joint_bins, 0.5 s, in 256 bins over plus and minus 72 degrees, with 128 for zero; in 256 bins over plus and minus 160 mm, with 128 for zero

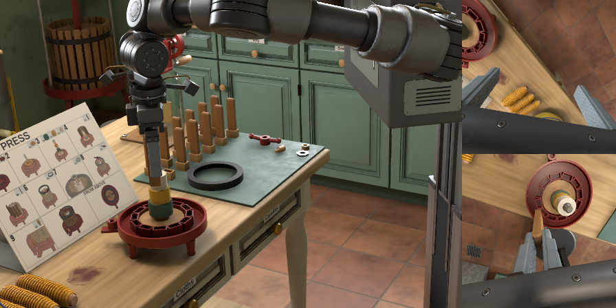R joints 110 -4 -122 68 -66 30 -12, 603 -43 304, 0 0 -100, -10 -99 0, 11. L joints 110 14 -113 80 -75 23 155, 594 152 331, 0 0 -100, 0 100 0, 110. Torso joints 849. Base. Camera 573 1552 916, -8 -92 -39, -99 12 -6

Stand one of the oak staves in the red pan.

113 127 125 125 136 115 129 0 128 128 128 128 128 128 128 255 128 128 128 128
